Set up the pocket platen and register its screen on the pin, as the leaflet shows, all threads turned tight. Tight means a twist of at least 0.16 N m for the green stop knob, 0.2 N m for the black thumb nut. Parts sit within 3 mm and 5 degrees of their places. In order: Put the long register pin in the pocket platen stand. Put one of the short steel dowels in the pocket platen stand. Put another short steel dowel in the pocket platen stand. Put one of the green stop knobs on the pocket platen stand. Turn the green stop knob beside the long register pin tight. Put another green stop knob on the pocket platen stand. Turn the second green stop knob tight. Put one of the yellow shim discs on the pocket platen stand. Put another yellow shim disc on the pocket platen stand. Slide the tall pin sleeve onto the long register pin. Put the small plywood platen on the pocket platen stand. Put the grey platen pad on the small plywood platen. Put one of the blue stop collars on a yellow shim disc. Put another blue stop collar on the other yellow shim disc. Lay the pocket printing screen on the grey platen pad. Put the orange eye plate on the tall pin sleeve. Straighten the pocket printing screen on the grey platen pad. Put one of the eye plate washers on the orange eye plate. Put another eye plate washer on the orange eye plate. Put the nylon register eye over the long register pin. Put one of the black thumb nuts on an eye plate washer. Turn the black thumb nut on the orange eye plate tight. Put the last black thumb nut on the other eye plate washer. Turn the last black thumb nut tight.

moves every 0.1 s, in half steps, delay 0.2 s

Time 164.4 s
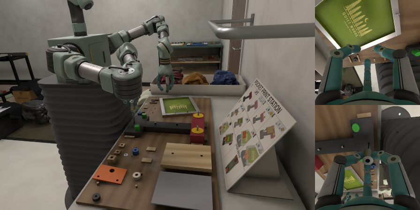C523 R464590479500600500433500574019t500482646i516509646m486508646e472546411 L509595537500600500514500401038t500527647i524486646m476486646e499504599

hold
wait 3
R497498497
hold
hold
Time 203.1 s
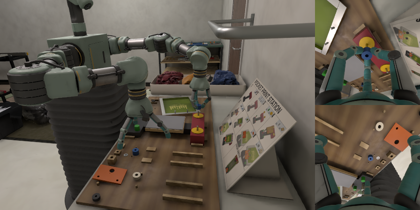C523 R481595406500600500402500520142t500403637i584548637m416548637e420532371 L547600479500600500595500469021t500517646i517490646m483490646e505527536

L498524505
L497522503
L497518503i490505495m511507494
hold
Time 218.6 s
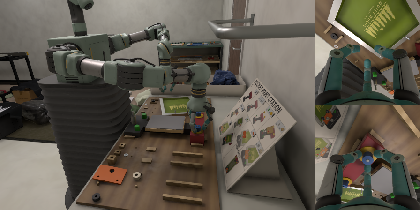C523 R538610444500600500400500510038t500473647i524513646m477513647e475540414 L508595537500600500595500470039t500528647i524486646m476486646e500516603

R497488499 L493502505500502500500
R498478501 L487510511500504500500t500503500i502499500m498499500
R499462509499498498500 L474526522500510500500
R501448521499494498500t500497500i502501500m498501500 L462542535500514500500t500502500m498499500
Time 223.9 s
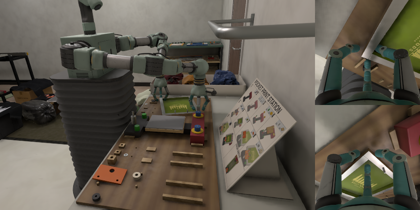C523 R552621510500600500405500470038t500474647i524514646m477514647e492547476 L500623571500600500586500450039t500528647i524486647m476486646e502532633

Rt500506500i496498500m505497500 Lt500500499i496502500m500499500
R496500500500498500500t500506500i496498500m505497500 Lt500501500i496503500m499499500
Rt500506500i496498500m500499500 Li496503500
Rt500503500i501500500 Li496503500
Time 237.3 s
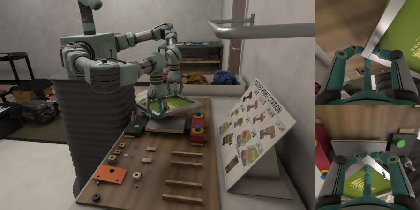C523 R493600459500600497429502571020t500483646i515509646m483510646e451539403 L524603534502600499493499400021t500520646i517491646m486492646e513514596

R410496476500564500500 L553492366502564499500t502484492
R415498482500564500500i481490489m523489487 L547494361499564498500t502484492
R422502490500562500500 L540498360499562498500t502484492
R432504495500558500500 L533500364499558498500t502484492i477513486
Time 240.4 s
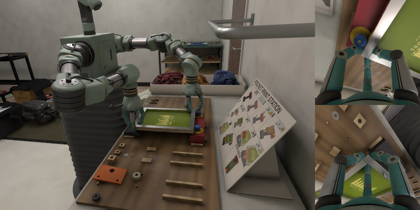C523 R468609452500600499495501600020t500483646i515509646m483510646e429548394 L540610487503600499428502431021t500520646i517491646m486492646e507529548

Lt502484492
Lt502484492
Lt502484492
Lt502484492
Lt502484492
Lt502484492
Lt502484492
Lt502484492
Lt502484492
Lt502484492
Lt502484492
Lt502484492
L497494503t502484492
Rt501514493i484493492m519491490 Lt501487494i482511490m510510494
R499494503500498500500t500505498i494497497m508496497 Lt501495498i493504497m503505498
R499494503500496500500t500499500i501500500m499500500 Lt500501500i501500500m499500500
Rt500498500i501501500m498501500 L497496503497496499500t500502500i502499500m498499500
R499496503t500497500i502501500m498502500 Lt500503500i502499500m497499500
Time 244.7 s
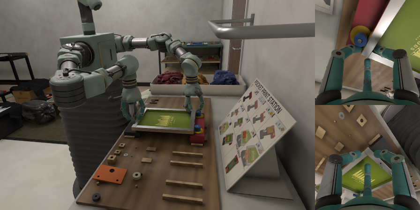C523 R468599452500600499493501600036t500474646i522513647m477513647e431543394 L540609488504600499429502430035t500526646i522487647m478487646e508528549

hold
R499496503
hold
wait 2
R499498503
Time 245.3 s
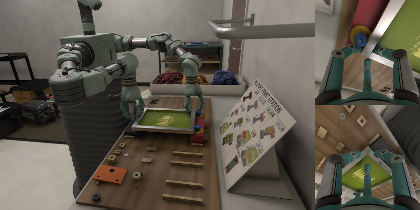C523 R468598452500600499493501600036t500474646i522513647m477513647e431542394 L540609488504600499429502430035t500526646i522487647m478487646e508528549

R501498504
hold
hold
R499498503
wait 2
Rt500497501i503501501m497501501
Rt500484505i514508504m486508504
Rt500465505i531518504m469518504
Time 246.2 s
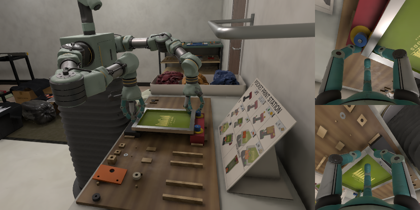C523 R468598452500600499493501600036t500474646i522513647m477513647e431543394 L540609488504600499429502430035t500526646i522487647m478487646e508528549

Rt500456500i539522500m462522500
Rt500463496i535520496m466520496
hold
Rt500489497
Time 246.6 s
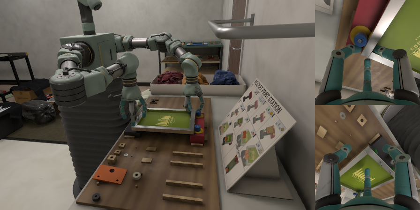C523 R468598452500600499493501600115t500433651i556532651m444532651e431543394 L540609488504600499429502430035t500526646i522487647m478487646e508528549

hold
hold
R499498498499492498500t500501500 L497490503
R504498494500480500500t500506500i497498500m503498500 L498478505
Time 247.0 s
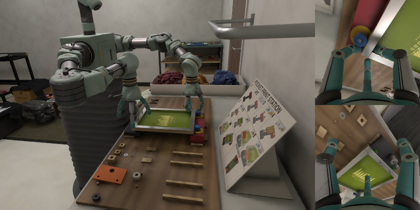C523 R468598452500600499493501600142t500417647i571541647m430541647e431543394 L540609488504600499429502430035t500526646i522487647m478487646e508528549

R511496483500458500500t500513500i490494500m510494500 L496460512500496500500
R518496474500434500500t500512500 L491444522500492500500
R525498463501410497500t500509499i491495499m509495499 L484434549500484500500
R531502457501392497500t500506499i491495499m509495499 L475432577498476501500
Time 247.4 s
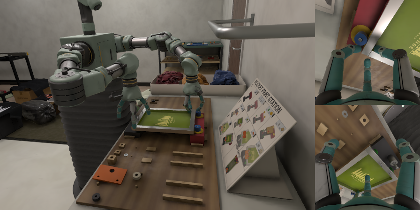C523 R469598450500600499480501598131t500427647i564537648m437537647e430541393 L540606488504600499430502429035t500526646i522487647m478487646e508525551

R532506454501380497500t500505500i491495500m509495500e475478490 L467440608499466503500
R532512454501376497500t500506500i490494500m510494500e480478492 L459450632499458503500
R529518457501384497500t500507500i490494500m510494500 L454462647500452504500
R525520463501398497500t500508500i496498500m504498500 L451470657500450504500
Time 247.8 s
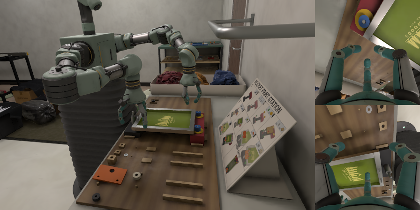C523 R474599444501600501431500572108t500435646i553531647m448530647e426538392 L537597500504600499439501421035t500526646i522487647m478487646e512514567

R518518472500422496500t500508500i496498500m504498500 L450476659500450504500
R510512481501444497500t500508500 L449482662500448504500
R505506492499468498500t500500501i493496500m507496500 L449490662501448504500
Rt500499500i499499500m501499500 L449496664501448504500
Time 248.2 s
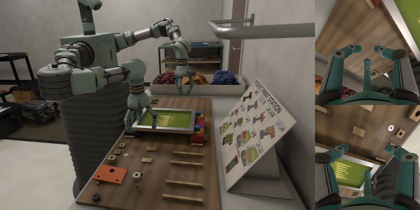C523 R478602438502600502404501528090t500445646i546526647m455526647e424537391 L530592523503600499462500407036t500526646i522487647m478487646e512508591

Rt500501500i497498500m503498500 L449502662501448504500e462494646
Rt500510499i490494499m509494499 L450506659501450502500e453500645
Rt500501500i500500499m499500500 L453512645501454502500e450506631
R498498501t500501500i504502500m496503500 L459512626501460502500
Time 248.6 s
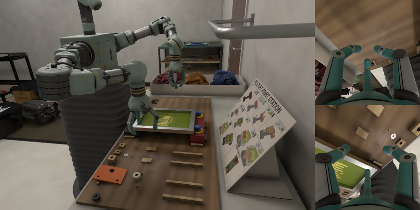C523 R479603437502600502402501518083t500447647i542524647m459524647e424537391 L523592548501600500489500401036t500526646i522487647m478487646e507506615

Rt500498500m494504500 L467510595501470502500
L477508566501478502500
L486504537
Ri501501500
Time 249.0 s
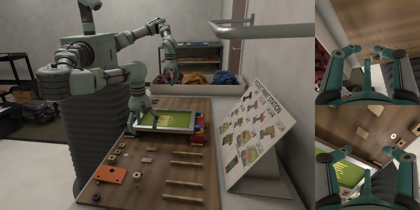C523 R479603437502600502402501518083t500450647i543524647m457525646e423537391 L517594567501600499510499400036t500526646i522487647m478487646e500508631

hold
L497498503
hold
hold
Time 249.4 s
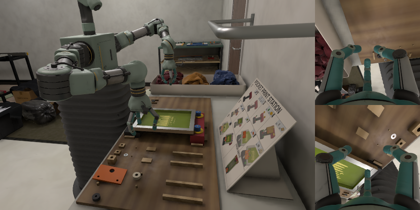C523 R479603437502600502402501518085t500450646i544525647m457525646e424537391 L515594570500600500514500401036t500526646i522487647m478487646e499508633

B499497500
B497487500
B495474500
B492461500
B489450500
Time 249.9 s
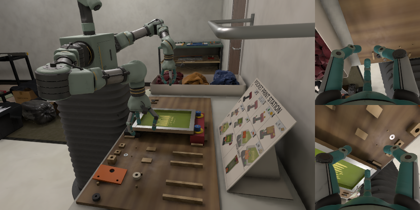C523 R477602434502600501402501518085t500450646i544525647m457525646e421537386 L514595567500600499514499401036t500526646i522487647m478487646e496508628

B487443500
B487440501
B488441501
B489446500
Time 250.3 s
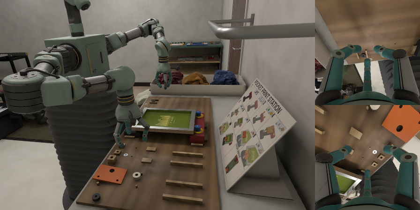C523 R467603411502600502402501518085t500450646i544525647m457525646e412537365 L503594544500600500514500401036t500526646i522487647m478487646e487508607

B490454500
B492464500
B495477500
B498490500
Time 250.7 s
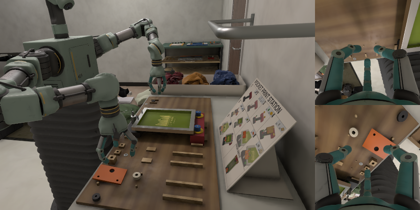C523 R459603392502600503402501518085t500450646i544525647m457525646e404537347 L495594525500600500514500401036t500526646i522487647m478487646e478509589

hold
hold
hold
hold
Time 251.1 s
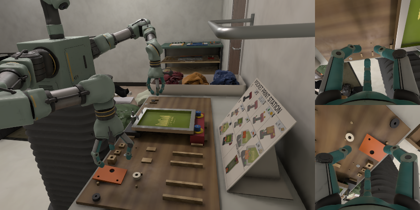C523 R458603391502600502402501518085t500450646i544525647m457525646e404537344 L495595524500600500514500401036t500526646i522487647m478487646e477509587

hold
hold
hold
hold
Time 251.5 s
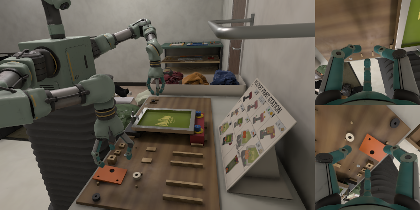C523 R458603390502600502402501518085t500450646i544525647m457525646e403537344 L494594523500600500514500401036t500526646i522487647m478487646e477508587

R499504503
R496512499
R495530498503500501500
R494546496
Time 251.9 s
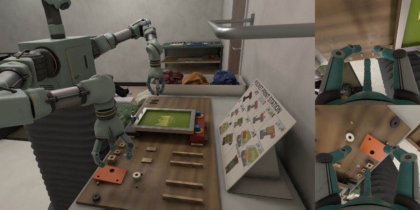C523 R458604390502600502402501518085t500450646i544525647m457525646e403537344 L494595524500600500514500401036t500526646i522487647m478487646e477508587

R495558498
R496564499
R498564501
R499558503
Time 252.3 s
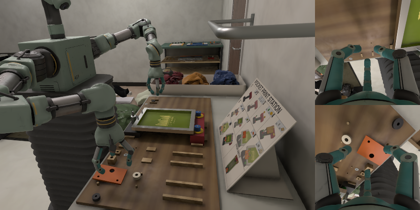C523 R457612390501600503402500518085t500450646i544525647m457525646e402541344 L494594524500600500514500401036t500526646i522487647m478487646e477508587

R499546503
R498536501
R498522501
R496514501
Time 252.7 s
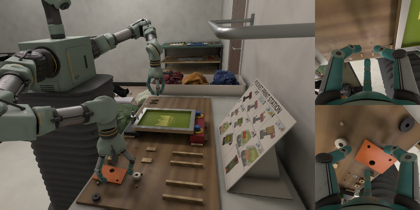C523 R457620390501600503402500518085t500450646i544525647m457525646e403545345 L494595524500600500514500401036t500526646i522487647m478487646e477508587

hold
hold
hold
Rt500504500i496498500m504498500
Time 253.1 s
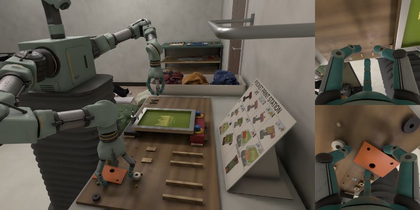C523 R457622390501600503402501518085t500450646i544525647m456525646e403545345 L494594524500600500514500401036t500526646i522487647m478487646e477508587

Rt500512494i490494493m511494493
Rt500512493i490494493m504498498
Rt500511490i501501501m498502501
Rt500505494m496503504
R499500503
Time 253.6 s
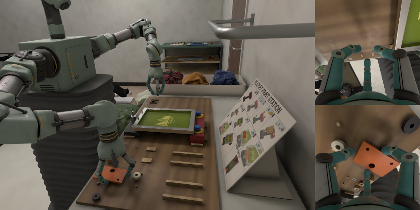C523 R457622390501600504402501518069t500462640i538521642m460522643e403545345 L494594524500600500514500401036t500526646i522487647m478487646e477508587

R499500503500500500500m500501501
hold
hold
hold
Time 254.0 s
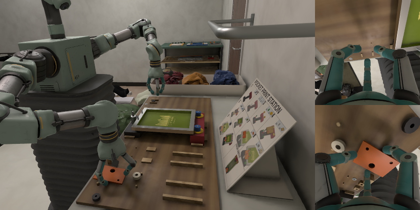C523 R457622390501600504402500518073t500465636i542524646m457525647e403546345 L494595524500600500514500401036t500526646i522487647m478487646e477508587

Rt500500504i495497500m505497500
Rt500506503i483490497m517490497
Rt500515498i471483492m530483492
Rt500520492i464481486m537481486
Rt500514494m536485487
Rt500506495i464489486m535489487
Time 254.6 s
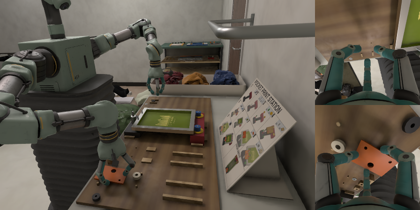C523 R457622390501600504402500518056t500476637i539514646m461516646e403545345 L494594524500600500514500401036t500526646i522487647m478487646e477508587

Rt500501497i466494488
Rt500499498i467496489m536491487
hold
Rt500499500
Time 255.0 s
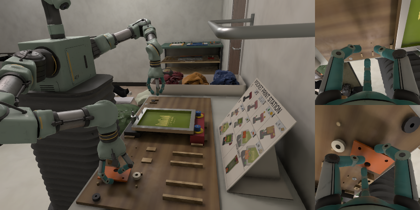C523 R457622390501600504402500518045t500485630i535505643m460511645e403546345 L494594524500600500514500401036t500526646i522487647m478487646e477508587

hold
hold
Rt500500501
hold
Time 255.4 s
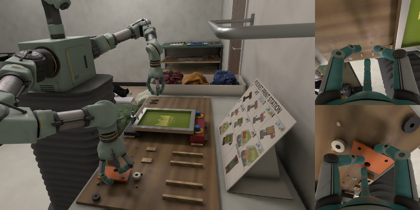C523 R457622390501600504402500518046t500484630i535505643m460511645e403546345 L494594524500600500514500401036t500526646i522487647m478487646e477508587

hold
hold
hold
hold
Rt500500499
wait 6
Rt500500501
hold
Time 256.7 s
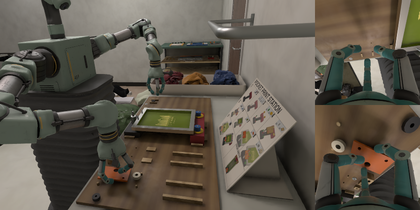C523 R457622390501600504402500518046t500484631i535505643m460511645e403546345 L494594524500600500514500401036t500526646i522487647m478487646e477508587

hold
hold
hold
Rt500500499
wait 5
Rt500500501
hold
hold
hold
hold
Rt500500499
hold
hold
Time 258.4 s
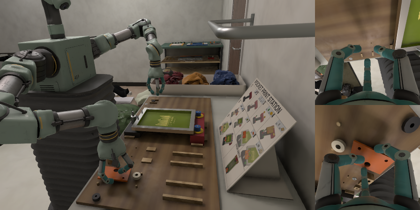C523 R457622390501600504402500518046t500484630i535505643m460511645e403546345 L494594524500600500514500401036t500526646i522487647m478487646e477508587

hold
R498494501t500498501i471498491m534493489 L505496507
R498488501t500493504i478503496m526497494 L514496514
R499472504500498500500t500491504i484506498m521500496 L532494531
R500452511500494500500t500493503m521500496 L547494547
R503434531502486499500t500497501 L559496557
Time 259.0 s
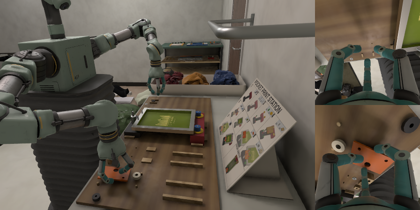C523 R457621390501600504402500518050t500478633i535507644m460513646e403545345 L496594525500600500514500401036t500526646i522487647m478487646e477509588

R505424556502474499500 L562500560e487524528
R511424588504458499500t500501500i482501497m521496495 L553502551e491524522
R515428616503444497500t500502499i481500496m522495494 L540504539e497524514
R517436639505434496500i479499495m524494493
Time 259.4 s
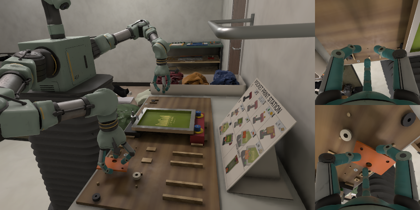C523 R458611397501600505400501507053t500475634i536510645m460515647e407542346 L506594534500600500514500401036t500526646i522487647m478487646e474511592

R517442651505428496500t500503498i477498494m526493492 L510500511
R517450658505424496500t500503498i476497493m527492491e639482573
R517454662506422494500t500503499i475496493m528491491e640478587 L499498503
R517462664506422494500m529491491
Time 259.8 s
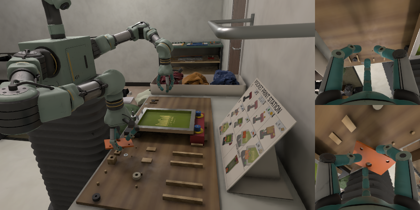C523 R461602419501600508404503471051t500479632i536510644m460515647e426539354 L509595536500600500514500401036t500526646i522487647m478487646e474512593

R518466666508422493500
R518474666508424493500
R518478666507424491500
R518484661507426491500m529492491
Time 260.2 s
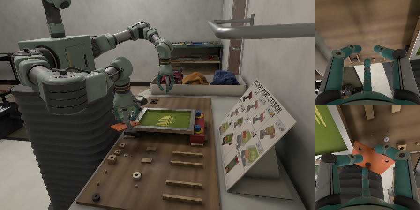C523 R465597444500599511425508434049t500480632i535507644m460514647e447536370 L509595537500600500514500401036t500526646i522487647m478487646e474512593

R516488654507430491500i476499494
R514492633505438492500
R510496609505450492500
R507498576504464494500
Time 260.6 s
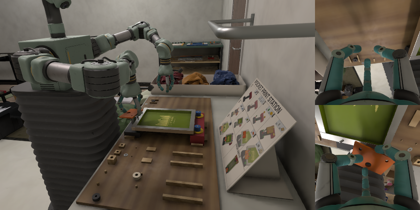C523 R468595469500599514455513411049t500480632i535507644m460514647e462535390 L509595537500600500514500401036t500526646i522487647m478487646e474512593

R503498548503478497500
R500498523503488497500
hold
hold
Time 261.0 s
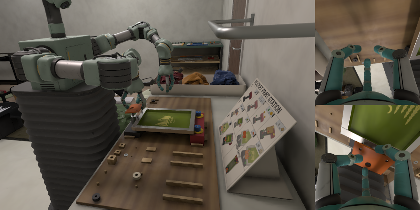C523 R469595479500599516470515406049t500480632i535507644m460514647e466534400 L509595537500600500514500401036t500526646i522487647m478487646e474512593

hold
R498496501500500500500
hold
L499496496
L498496494
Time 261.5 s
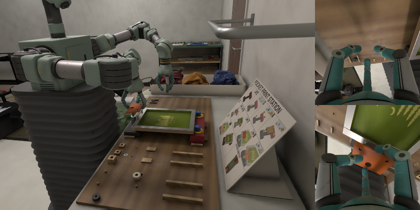C523 R469595479500599516471516406049t500480632i535507644m460514647e466534400 L509595537500600500514500401036t500526646i522487647m478487646e474512593

hold
hold
hold
hold
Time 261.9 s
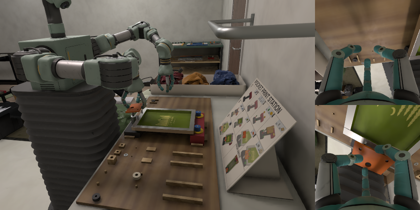C523 R469595479500599516471516405049t500480632i535507644m460514647e466534400 L509595536500600500514500401036t500526646i522487647m478487646e474512593

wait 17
R497500497501502504500
R499502496503504509500
R501504496506508517500
R502508495507510519500
R501514496506508517500
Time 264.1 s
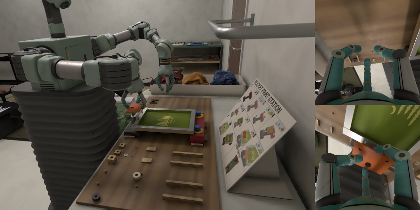C523 R469596479496598517469516406049t500480632i535507644m460514647e465536399 L509595536500600500514500401036t500526646i522487647m478487646e474512593

R501522497504506511500
R499526498
R499526498
R497522499
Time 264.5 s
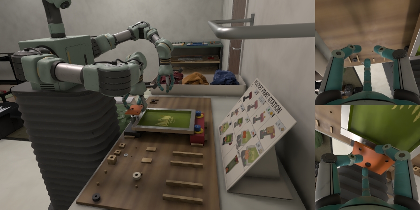C523 R469599479490597520464515408049t500480632i535507644m460514647e465540398 L509595536500600500514500401036t500526646i522487647m478487646e474512593

R497516499
hold
hold
R497500499
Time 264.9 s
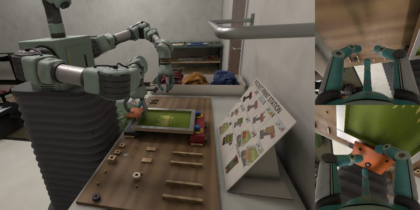C523 R469602479489597520464515408049t500480632i535507644m460514647e464542398 L509595536500600500514500401036t500526646i522487647m478487646e474512593

hold
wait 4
R496496495
R495496493
hold
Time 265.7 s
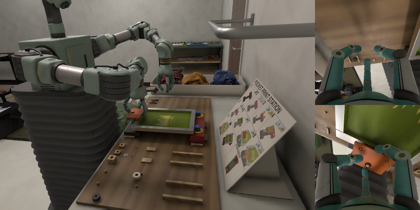C523 R469603479489597520464515408049t500480632i535507644m460514647e464542398 L509595536500600500514500401036t500526646i522487647m478487646e474512593

hold
hold
hold
hold
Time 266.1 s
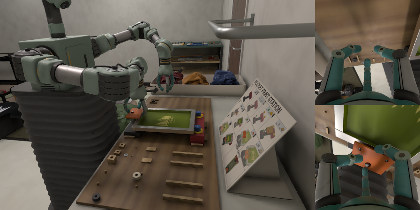C523 R469603478489597520464515408049t500480632i535507644m460514647e464542397 L509595536500600500514500401036t500526646i522487647m478487646e474512593

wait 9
R497502497
R497508497
R497514497
R497516497
R497514497
Rt500499501i477498494m528491491
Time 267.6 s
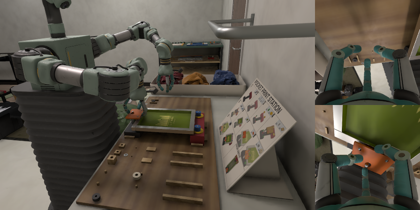C523 R469604478489597520464515408049t500480632i535506644m460514647e464543397 L509595536500600500514500401036t500526646i522487647m478487646e474512593

R497502499t500495505i483501496m523494494
R498498501t500488509i494508500m511501498
Rt500482511i503513502m503506499
R498496501t500480509i505515502m500507500
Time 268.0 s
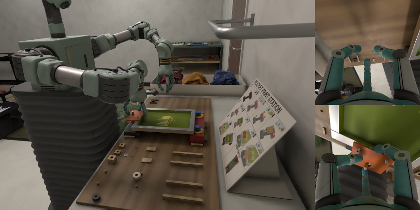C523 R469606478489597520464515408051t500477635i535506644m460514646e464544397 L509595536500600500514500401036t500526646i522487647m478487646e474512593

R498492501t500480506i512516502m493509500
R498488501t500487502i511514501m493510500
Ri506508500m496506500
Ri499501500m500501500
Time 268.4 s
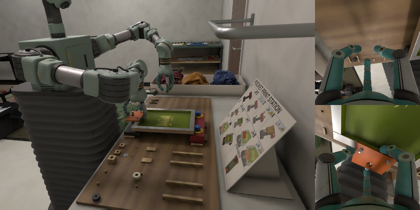C523 R469605478489597520464515408081t500452647i544523647m457523647e464544397 L509595536500600500514500401036t500526646i522487647m478487646e474512593

L497498499
Ri498498500
hold
hold
